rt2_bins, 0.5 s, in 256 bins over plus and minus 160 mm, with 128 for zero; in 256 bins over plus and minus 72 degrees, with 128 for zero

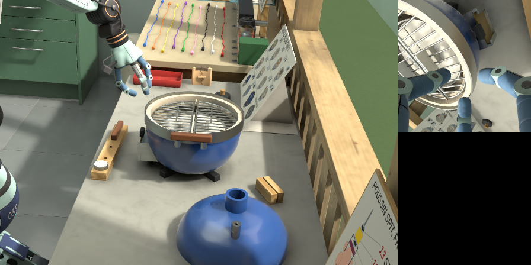R 372 207 231, 43 2 -90, -47 86 -20, 39, tips 0 -28 146, 24 13 146, -24 14 146. Base. Camera 580 -1349 901, -2 89 -46, 100 5 6

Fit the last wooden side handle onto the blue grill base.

0 128 128 128 128 128 128 185 128 128 128 128 128 128 128 128 128 153 158 128
